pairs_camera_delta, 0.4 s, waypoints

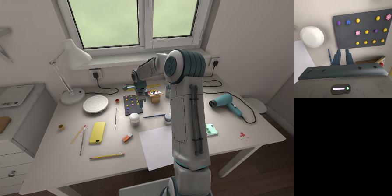R -39 43 857, 1 75 67, -19 -65 73, 15. Base. Head -11 42. Camera 1421, 0 -74 -67

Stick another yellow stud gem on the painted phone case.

position x=-84 y=-16 z=+39 rotation rx=+0.5 ry=-0.4 rz=+0.3 grip=+3 | base forward=+0 left=+0 turn_left=+0.0
